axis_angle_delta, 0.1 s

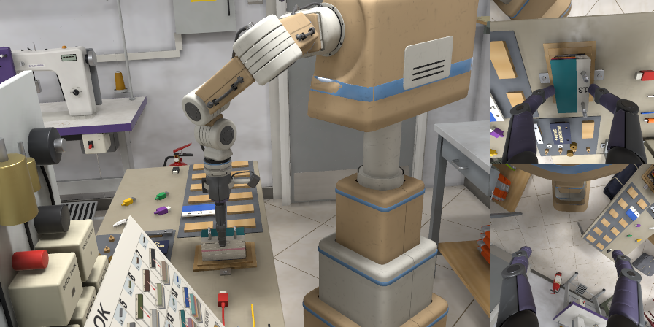R 283 30 527, 0 0 -100, 0 100 0, 126, tips 0 -74 146, 0 74 147. L 15 533 65, 0 1 -100, -81 58 1, 50, tips 0 33 146, 0 -34 146. Base. Camera -804 1058 623, 75 -55 -38, -61 -79 -6

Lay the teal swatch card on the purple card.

right position: 0.0 0.0 0.0; rotation: -0.69 0.70 0.17 0.1
left position: -0.1 -0.1 0.0; gripper: 3.5; thumb: 0.0 -0.8 -0.2; index: 0.0 1.3 -0.3
base: 0.0 0.0 0.0
